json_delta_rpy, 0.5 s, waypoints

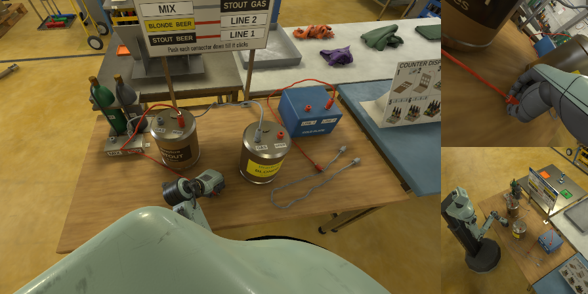R 276 330 20, 11 -19 -98, 95 30 5, 17, tips 20 40 147, 30 77 149, 8 76 149, -13 48 73. Base. Head 49 54. Camera 78 55 798, 38 44 -81, 76 -65 0

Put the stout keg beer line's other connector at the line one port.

{"arm": {"position": {"x": 9.3, "y": 9.8, "z": 43.9}, "rotation": {"roll": 3.0, "pitch": -0.4, "yaw": 0.0}, "grip": 0.01, "thumb": {"thumb_x": 1.0, "thumb_y": 16.5, "thumb_z": -4.8}, "index": {"index_x": -0.9, "index_y": -9.3, "index_z": -3.1}, "middle": {"middle_x": -0.4, "middle_y": -10.6, "middle_z": -3.7}, "ring": {"ring_x": 0.0, "ring_y": 1.9, "ring_z": -4.9}}}
